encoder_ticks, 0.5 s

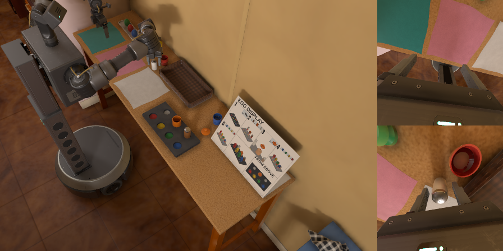R joints 102 4 -116 79 -67 17 121, 569 -67 44, -1 0 -100, 71 -71 -1, 58. L joints 140 27 -124 135 -54 26 -168, 385 201 211, 0 0 -100, 0 -100 0, 110. Torso joints 676. Camera -174 -1389 1486, 35 46 -82, 80 -60 1
3207,2089,724,2949,1287,2239,3426,58,3645,2357,638,3581,1432,2345,142,110,676

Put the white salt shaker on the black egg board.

3196,2088,722,2945,1293,2228,3424,58,3645,2357,638,3581,1432,2345,142,110,676
